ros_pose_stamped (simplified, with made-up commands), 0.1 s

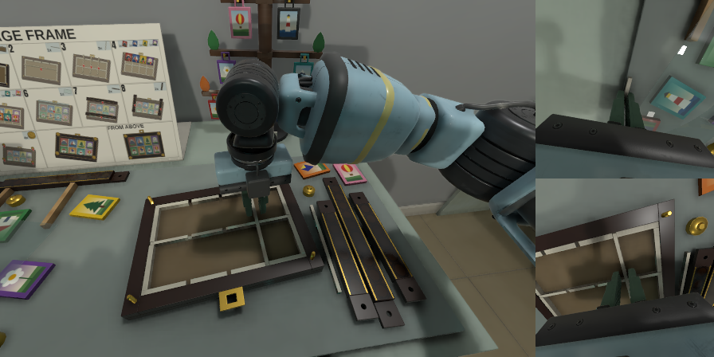R 501 -15 56, 0 1 -100, 12 -99 -1, 15. L 427 586 24, 0 -1 -100, 1 -100 1, 5. Base. Camera 250 -10 376, 71 -8 -70, -11 -99 0
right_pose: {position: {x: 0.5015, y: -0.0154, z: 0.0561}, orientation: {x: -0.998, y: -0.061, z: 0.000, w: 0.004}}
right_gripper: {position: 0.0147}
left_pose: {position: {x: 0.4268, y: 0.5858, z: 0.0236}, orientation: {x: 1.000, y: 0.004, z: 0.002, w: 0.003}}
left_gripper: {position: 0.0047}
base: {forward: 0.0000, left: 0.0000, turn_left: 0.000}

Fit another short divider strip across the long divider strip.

right_pose: {position: {x: 0.5020, y: -0.0195, z: 0.0761}, orientation: {x: -0.998, y: -0.059, z: 0.000, w: 0.004}}
left_pose: {position: {x: 0.4254, y: 0.5950, z: 0.0211}, orientation: {x: 1.000, y: 0.004, z: 0.001, w: 0.004}}
left_gripper: {position: 0.0000}
base: {forward: 0.0001, left: 0.0000, turn_left: 0.000}
